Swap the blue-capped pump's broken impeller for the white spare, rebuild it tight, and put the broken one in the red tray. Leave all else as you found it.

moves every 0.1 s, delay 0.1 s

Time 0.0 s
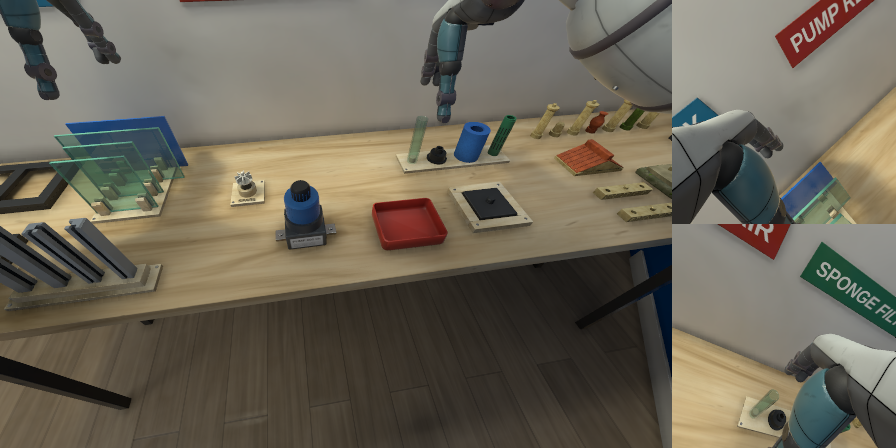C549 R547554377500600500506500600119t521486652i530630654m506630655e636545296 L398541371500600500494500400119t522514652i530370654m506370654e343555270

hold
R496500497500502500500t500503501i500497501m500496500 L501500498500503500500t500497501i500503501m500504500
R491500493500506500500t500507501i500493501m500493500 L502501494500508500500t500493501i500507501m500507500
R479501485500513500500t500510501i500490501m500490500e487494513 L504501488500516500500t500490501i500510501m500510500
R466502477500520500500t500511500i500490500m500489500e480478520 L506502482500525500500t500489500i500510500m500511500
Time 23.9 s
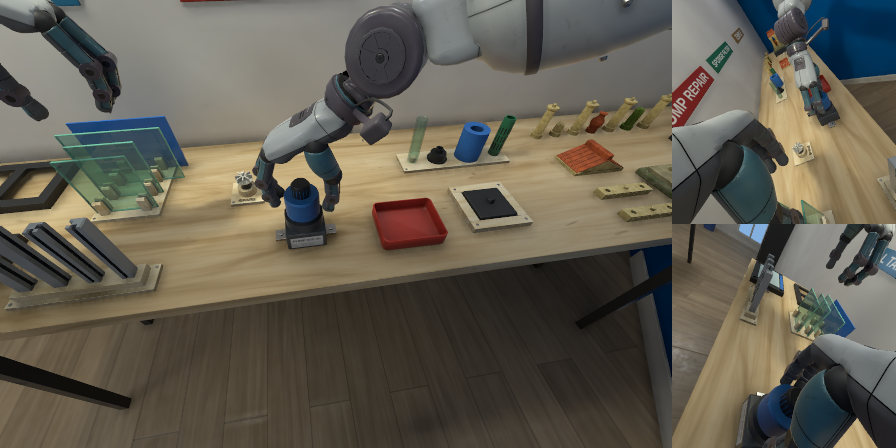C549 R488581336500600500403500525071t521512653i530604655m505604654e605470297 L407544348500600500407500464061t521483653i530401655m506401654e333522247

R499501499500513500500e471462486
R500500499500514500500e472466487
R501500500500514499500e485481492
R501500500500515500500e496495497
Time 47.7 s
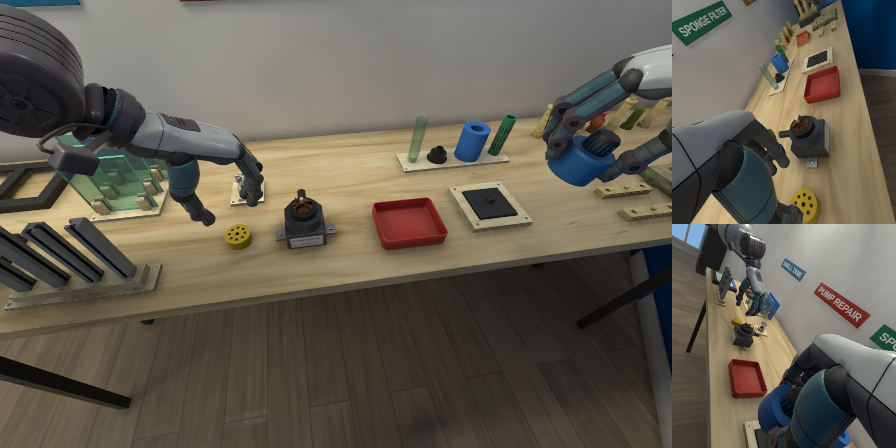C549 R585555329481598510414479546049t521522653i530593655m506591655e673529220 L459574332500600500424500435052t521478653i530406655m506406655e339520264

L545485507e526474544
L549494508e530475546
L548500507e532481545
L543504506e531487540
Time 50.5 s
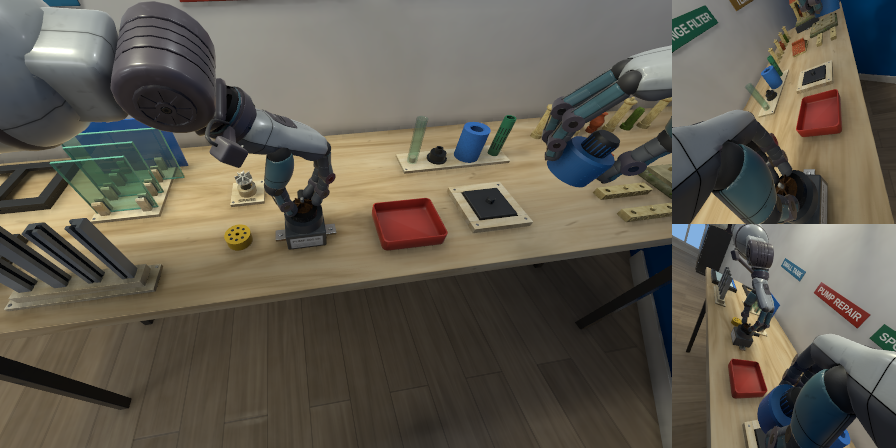C549 R585555329481598510414479546049t522522653i530593655m506591655e673529219 L487580336500600500424500435026t522466653i530420654m505420654e356514291

L500484500t501490498m501503499e500489497
L500475500i500508498
L503472500
L518476502t501489497m500504499
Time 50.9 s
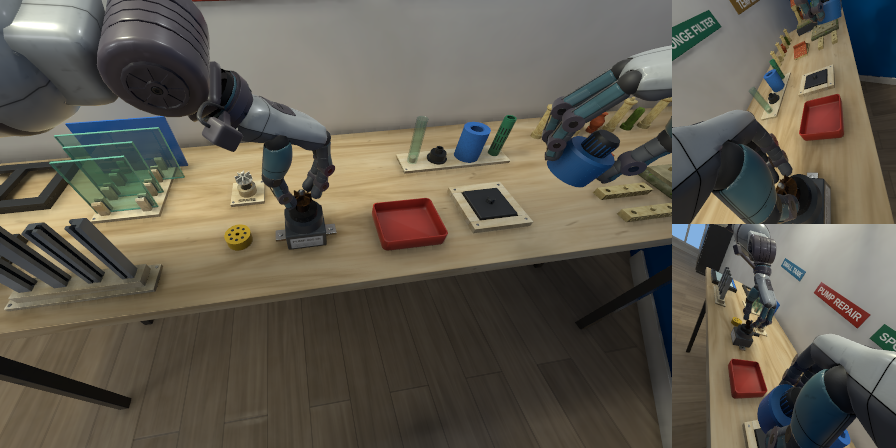C549 R585555329481598510414479546049t522522653i530593655m506591655e673529219 L487572336500600500424500435026t522466653i530420655m506419654e356510290

L536485503t501487497i499509497e529482527
L550494504t501485497i499510497m500505499e541481537
L556498504t501485496e549483540
L558500504e551486539
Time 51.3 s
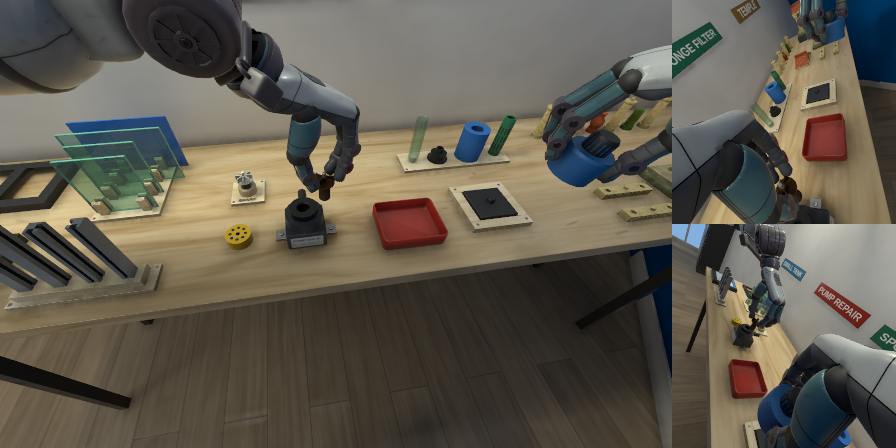C549 R585555329481598510414479546049t522522653i530593655m506591655e673528219 L503567337500600500424500435025t522466653i530420654m506420654e372502304

L557500504m500505498e552487535
L556500503e554491532
L554503503e551494528
L543517503e540503523
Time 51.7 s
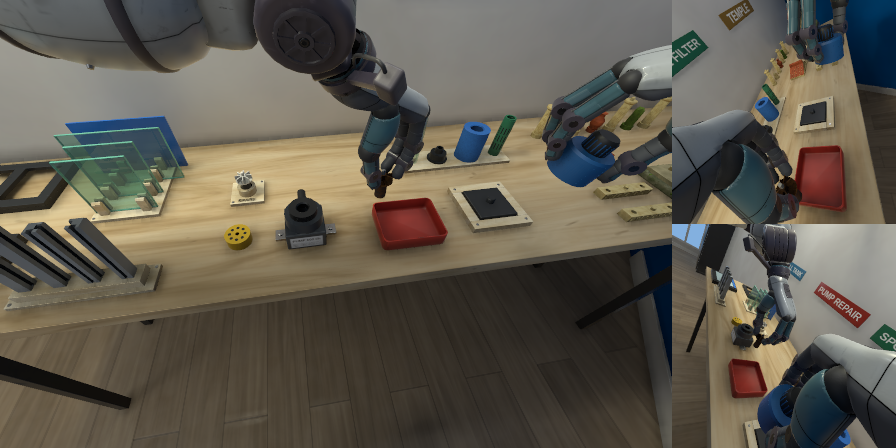C549 R585555329482598510414479546049t522522653i530593655m506591655e673529220 L526567339499600500424499435025t522466653i530420654m506420654e395498318

L527531502e528514518
L511532501e514519512
L502525500e502514506
L499513500e500507502
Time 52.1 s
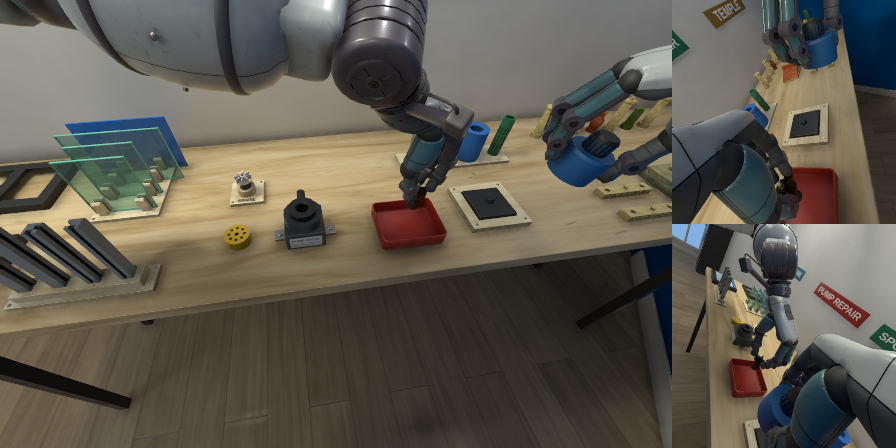C549 R585555329481598510414479546049t522522653i530593655m506591655e673529219 L537578340499600500424499435025t522466653i530420654m505420654e403503323

L499505499e497503500
hold
hold
L500505500
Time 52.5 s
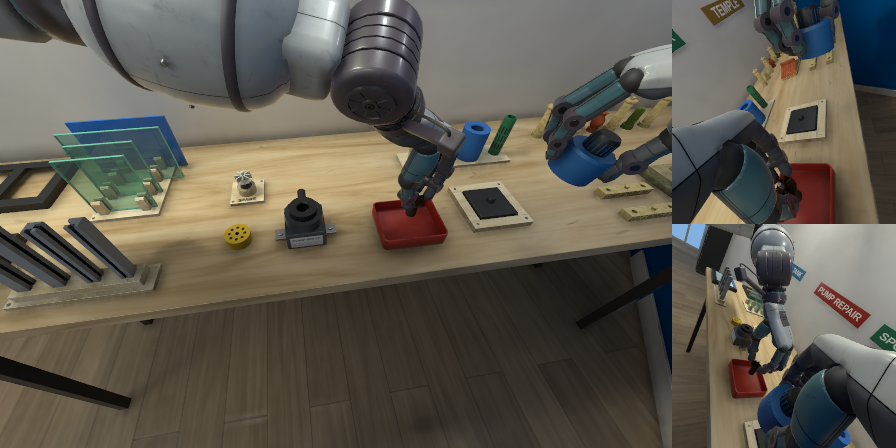C549 R585555329481598510414479546049t522522653i530593655m506591655e673528219 L536579340500600500424500435025t522466653i530420654m505420654e403503323

L500512500
L500518500
L500519500
L500517500
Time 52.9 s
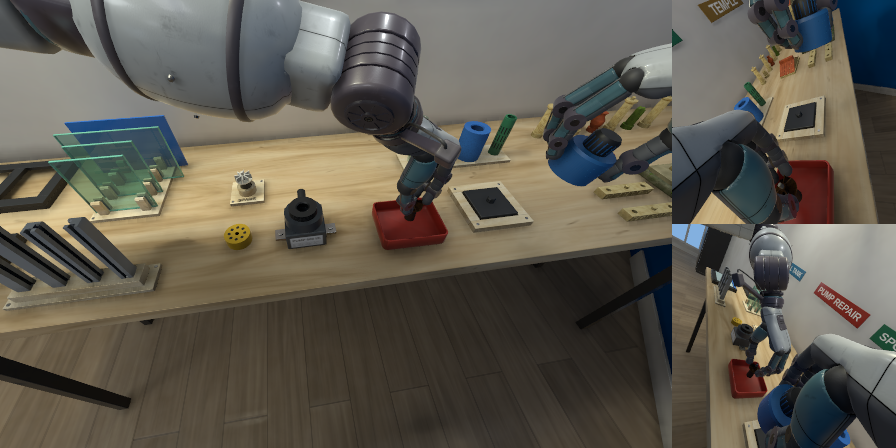C549 R585555329481598510414479546049t522522653i530593655m506591655e673529219 L536585340500600500424500435025t522466653i530420654m505420654e403508324

L500511500
hold
hold
Lt501489498i500508498m500503499
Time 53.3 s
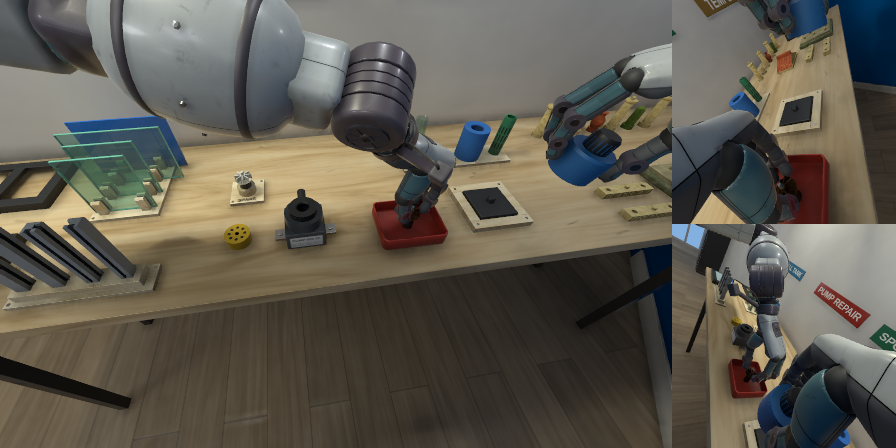C549 R585555329481598510414479546049t522522653i530593655m506591655e673529219 L537588340500600500424500435025t522466653i530420654m505420654e403510325

Lt500496499i500503499m500501499
Lt500501500i500499500m500499500
hold
Li500499500m500499500
L500499500t500501500i500499500m500499500
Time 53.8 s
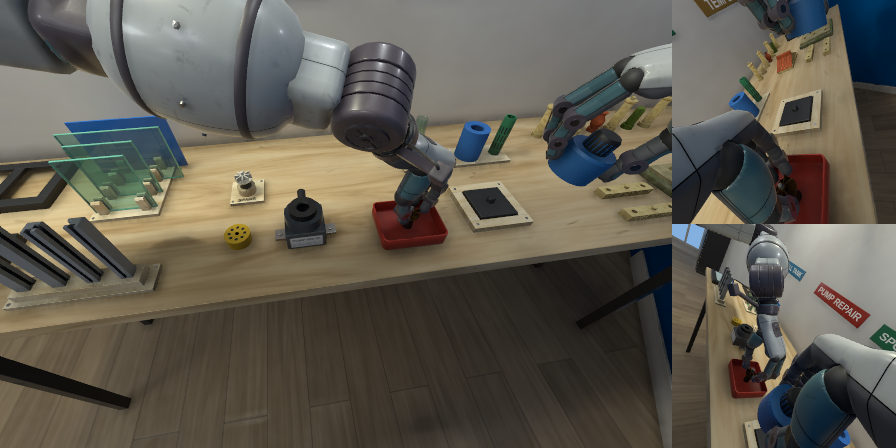C549 R585555329481598510414479546049t522522653i530593655m506591655e673529219 L536588340500600500424500435028t522468653i530419655m505419654e403510325

L500492500t500503500i500497500m500497500e499491498
L500482500t500507500i500492500m500492500
L500466500t500509500i500490500m500490500
L497456501t500506500e492475490
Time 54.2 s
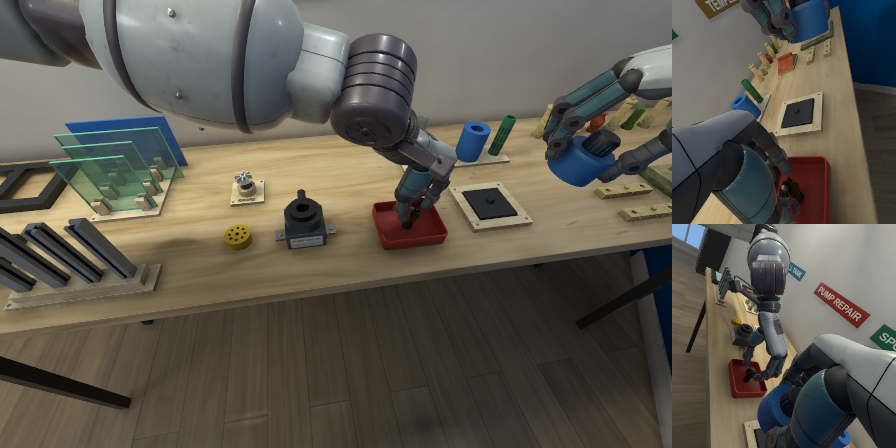C549 R585555329481598510414479546049t522522653i530593655m506591655e673529219 L536584340500600500424500435038t521472653i530413655m505413654e403505324

L483461506e480479485
L465475510e465491480
L452489514e455503477
L447497516e451508474
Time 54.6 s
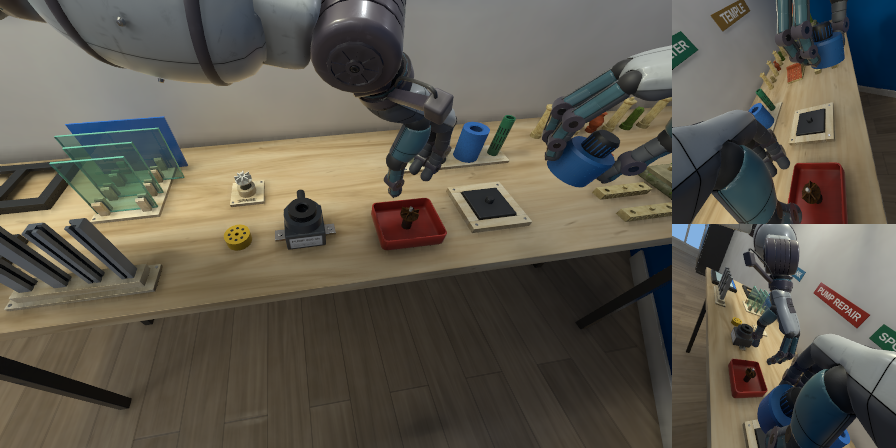C549 R585555329481598510414479546049t522522653i530593655m506591655e673529219 L527570342500600500424500435048t521476653i530408655m505408654e390501316

L446500517e452510472
L447501516e455511471
L447500516e458512470
L446500516e460514469
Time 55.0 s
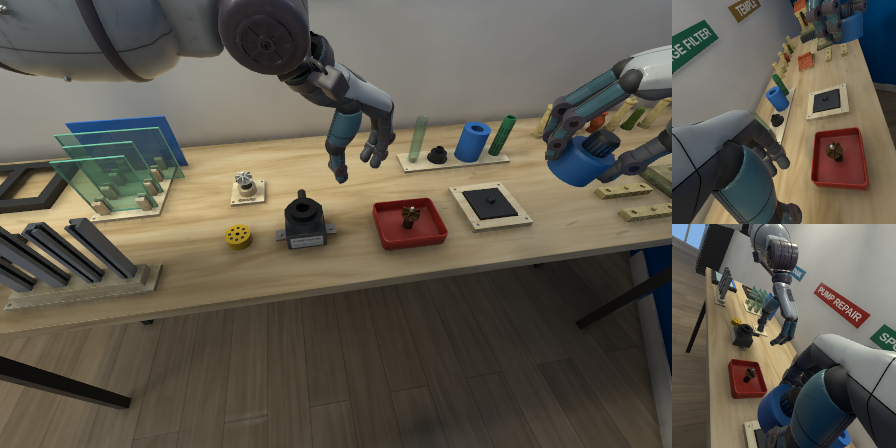C549 R585555329481598510414479546049t522522653i530593655m506591655e673529219 L505570349500600500424500435048t521477653i530408655m505408654e371505304

L446500516e463512468
L446499516e466513468
L447500516e470512469
L447500516e472512469
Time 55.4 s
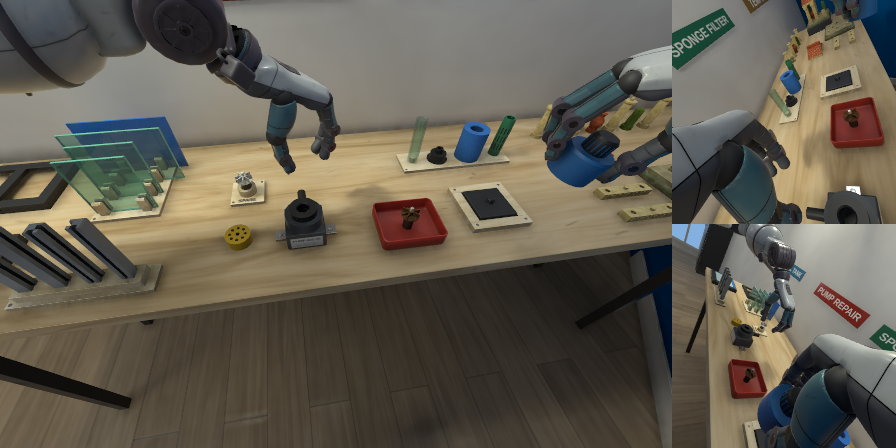C549 R585555329481598510414479546049t522522653i530593655m506591655e673529219 L482570355500600500424500435048t521477653i530408655m505408654e356511290

L447500516e475513470
L448502516e478513472
L456512513
L467522510
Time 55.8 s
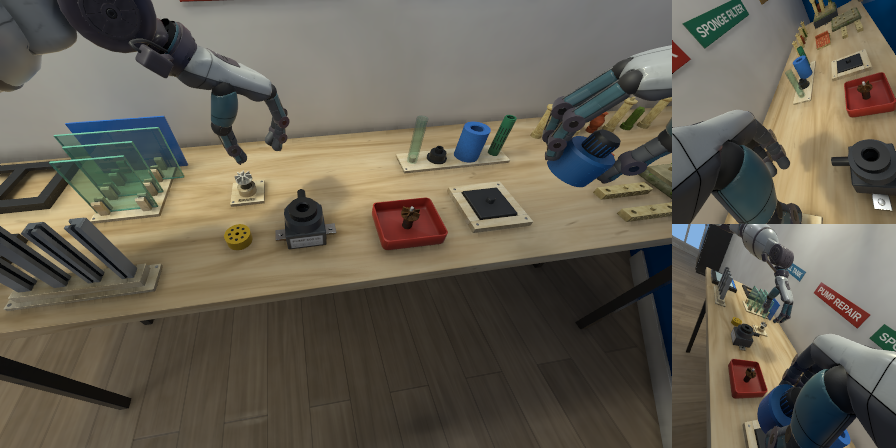C549 R585555329481598510414479546049t522522653i530593655m506591655e673529219 L461570362500600500424501435048t521477653i530408655m505408654e347517278

Rt503545486m500484495 L483526505
L494522503
L501512500
L501504500
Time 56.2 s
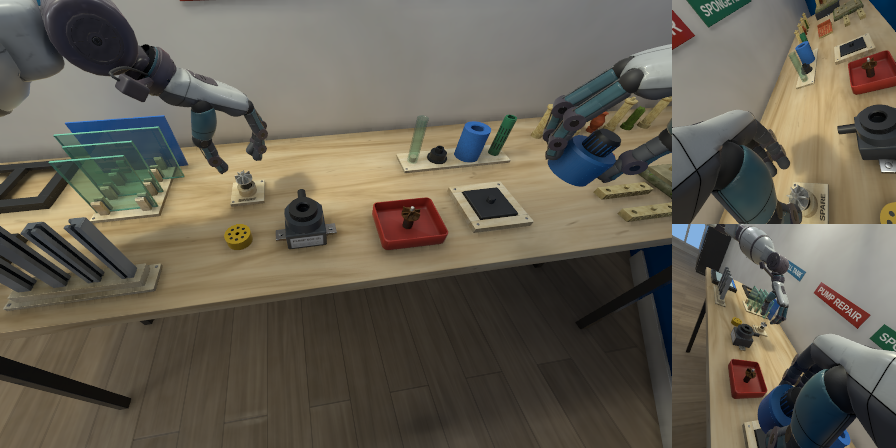C549 R585555329481598510414479546049t522522653i530593655m505590655e673529219 L454580364500600500424500435048t521477653i530408655m505408654e345521277

hold
hold
L500507500t500498500i500502500m501501500
L500515500t500494500i500505500m501504500
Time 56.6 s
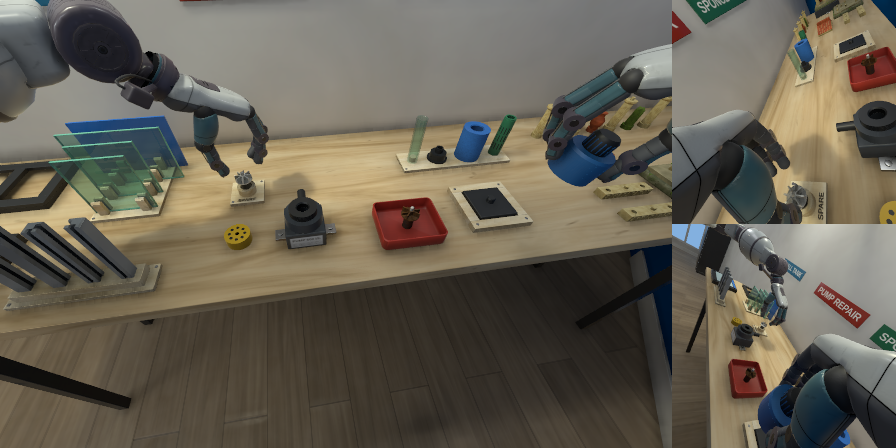C549 R585555329481598510414479546049t522522653i530593655m505590655e673529219 L454580364500600500424500435048t521477653i530408655m505408654e345521277

L499519499e500502500
L499517499i500505500m500504500
L500510500t500497500i500505500m500504500
Lt500497500i500505500m500504500
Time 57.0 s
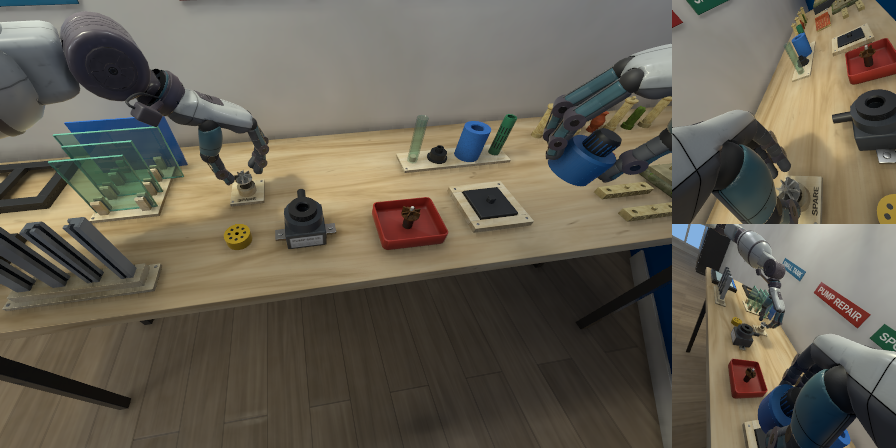C549 R585555329481598510414479546049t522522653i530593655m505590655e673528219 L454587363500600500424500435037t521471653i530414655m506412654e345522277

Lt500497500i500505500m500504500
Lt500496500i500505500m500504500
Lt500496500i500505500m500504500
Lt500501500i499500500m500504501
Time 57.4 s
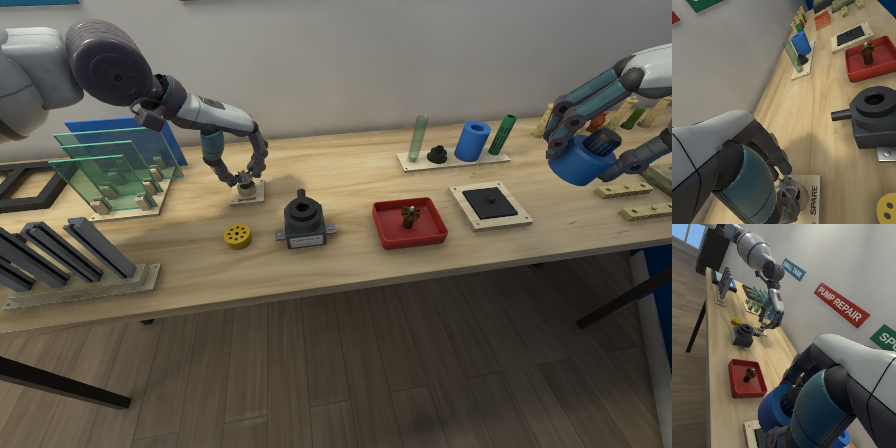C549 R585555329481598510414479546049t522522653i530593655m505590655e673529219 L454587364500600500424500435029t522468653i530419655m506418654e345522277

Lm500504501
Li500499500m500505500
Lt500495499i500504499m500500499
Lt501488498i500508499m500501499
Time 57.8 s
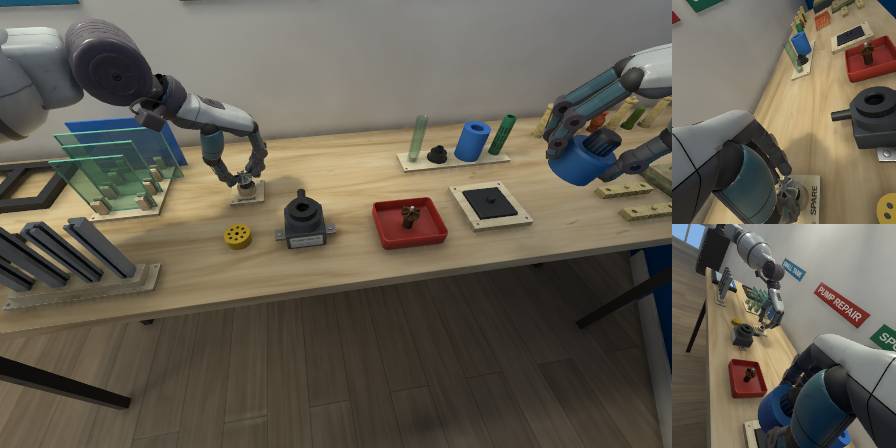C549 R585555329481598510414479546049t522522653i530593655m505590655e673529219 L454587364500600500424500435029t522470653i530419655m506422655e345522277

L500499500t501483496i500510497m500502498
L500493500t501487498i500508498
Rt502545486 L500486500m500504499
L500477500m500504499
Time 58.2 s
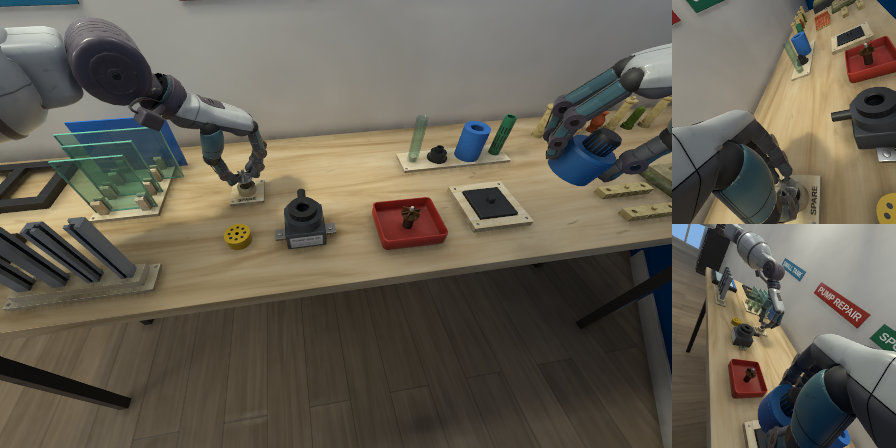C549 R585555329481598510414479546049t522522653i530593655m505590655e673529219 L454585363500600500424500435026t521467653i530421655m506420654e345521277

L501470500t501488497
L503462497e501488499
L508458493e503483500
L520468484
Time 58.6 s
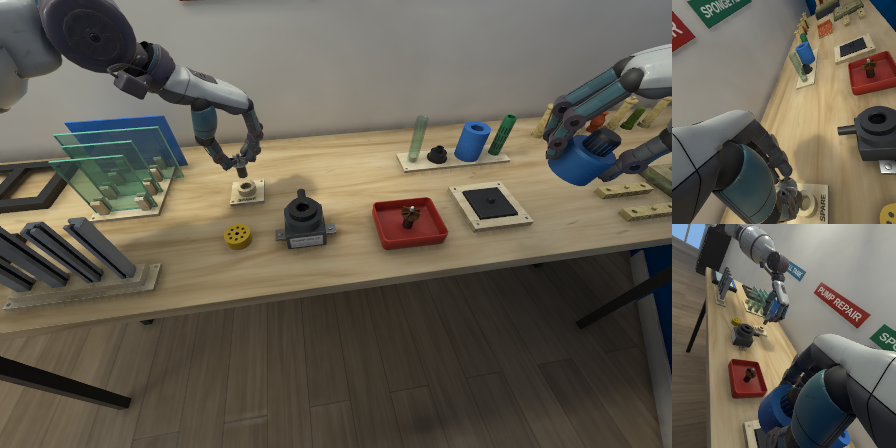C549 R585555329481598510414479546049t521522653i530593655m505591655e673529219 L455573363500600500424500435026t521467653i530420655m506421654e345517276

L531484474
L538493469
L539498467t501487497i500510497e510490513
L540500467t501485496i500511497m500505498e512487515
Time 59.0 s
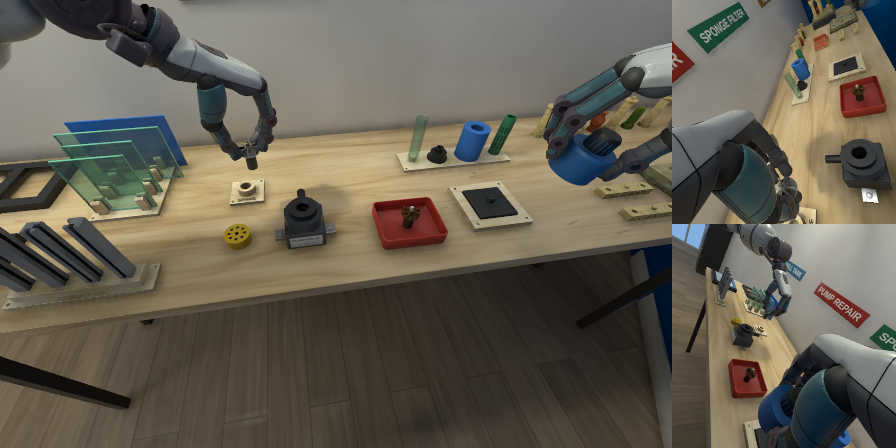C549 R585555329481598510414479546049t521522653i530593655m505591655e673528219 L468565352500600500424500435026t521467653i530421655m506421654e349513280

L539500467t501484496i500512497m500506498e513487516
L537501469e515490518
L533502473e515489517
L521507483
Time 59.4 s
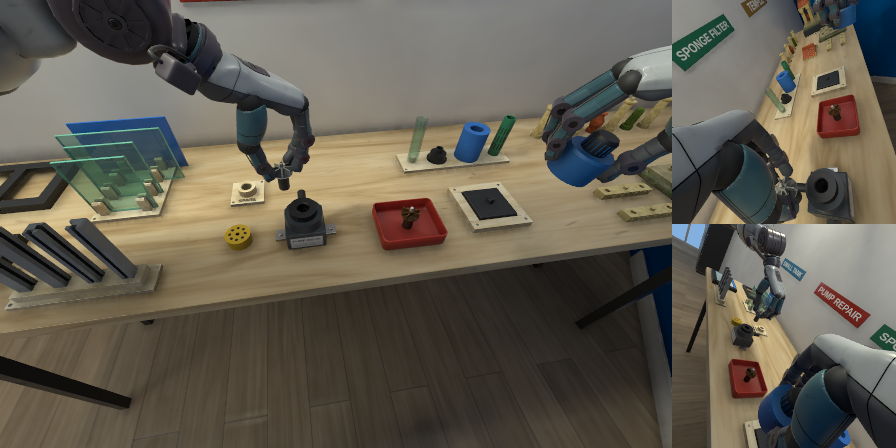C549 R585555329481598510414479546049t521522653i530593655m505591655e673529220 L483566339500600500424500435025t521466653i531421655m506421654e355508288

L508511492
L501509499
Lt501489498i499508498m500504499
hold
